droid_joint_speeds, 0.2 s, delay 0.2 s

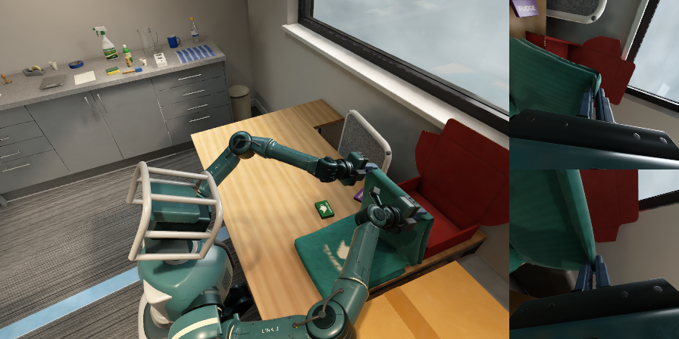R joints 117 22 -108 71 -122 48 -25, 731 -113 1103, 93 5 -37, 37 3 93, 7. L joints 123 17 -117 73 -121 54 -11, 713 104 1107, 93 7 -37, 37 4 93, 8. Torso joints 260. Base. Camera 146 -509 1820, 17 72 -67, 95 -30 -8

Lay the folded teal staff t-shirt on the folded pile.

[0.08, 0.22, -0.08, 0.57, -0.17, 0.18, 0.35, 0.94, 0.08, 0.15, 0.00, 0.51, -0.09, 0.21, 0.27, 0.94, -0.002, 0.000, 0.000, 0.00]
